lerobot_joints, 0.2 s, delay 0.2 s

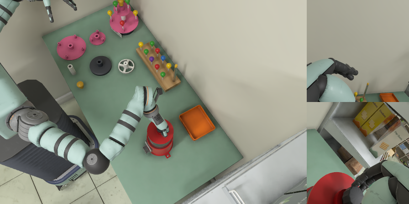R joints 59 91 -43 94 117 -141 161, 448 -547 239, 0 0 -100, -7 -100 0, 30, tips 12 16 104, 18 58 105, 4 59 105. L joints 93 44 -23 113 -134 97 -105, 407 -26 523, -6 -85 -53, -100 8 -2, 81, tips 13 10 103, 18 -89 104, 3 -89 105. Torso joints 267. Camera 202 -787 1335, 25 30 -92, 75 -66 0
{"right_j1.pos": 59.1, "right_j2.pos": 91.0, "right_j3.pos": -43.2, "right_j4.pos": 94.4, "right_j5.pos": 116.6, "right_j6.pos": -141.2, "right_j7.pos": 160.9, "right_grip.pos": 37, "right_thumb_x.pos": 12.5, "right_thumb_y.pos": 16.5, "right_thumb_z.pos": 104.1, "right_index_x.pos": 17.6, "right_index_y.pos": 58.4, "right_index_z.pos": 105.2, "right_middle_x.pos": 3.6, "right_middle_y.pos": 59.3, "right_middle_z.pos": 104.5, "left_j1.pos": 93.5, "left_j2.pos": 43.9, "left_j3.pos": -23.1, "left_j4.pos": 113.2, "left_j5.pos": -133.8, "left_j6.pos": 97.2, "left_j7.pos": -105.2, "left_grip.pos": 100, "left_thumb_x.pos": 12.7, "left_thumb_y.pos": 10.3, "left_thumb_z.pos": 103.3, "left_index_x.pos": 17.8, "left_index_y.pos": -89.0, "left_index_z.pos": 104.3, "left_middle_x.pos": 3.4, "left_middle_y.pos": -89.5, "left_middle_z.pos": 105.3, "t1.pos": 267.1}

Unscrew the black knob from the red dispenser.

{"right_j1.pos": 54.0, "right_j2.pos": 92.7, "right_j3.pos": -38.3, "right_j4.pos": 97.0, "right_j5.pos": 111.3, "right_j6.pos": -134.1, "right_j7.pos": 150.3, "right_grip.pos": 9, "right_thumb_x.pos": 17.3, "right_thumb_y.pos": 57.4, "right_thumb_z.pos": 85.7, "right_index_x.pos": 16.3, "right_index_y.pos": 32.1, "right_index_z.pos": 93.8, "right_middle_x.pos": 3.5, "right_middle_y.pos": 47.2, "right_middle_z.pos": 99.5, "left_j1.pos": 93.7, "left_j2.pos": 43.8, "left_j3.pos": -23.1, "left_j4.pos": 113.4, "left_j5.pos": -133.9, "left_j6.pos": 97.4, "left_j7.pos": -105.0, "left_grip.pos": 100, "left_thumb_x.pos": 12.7, "left_thumb_y.pos": 10.2, "left_thumb_z.pos": 103.3, "left_index_x.pos": 17.8, "left_index_y.pos": -89.0, "left_index_z.pos": 104.3, "left_middle_x.pos": 3.4, "left_middle_y.pos": -89.5, "left_middle_z.pos": 105.3, "t1.pos": 267.2}
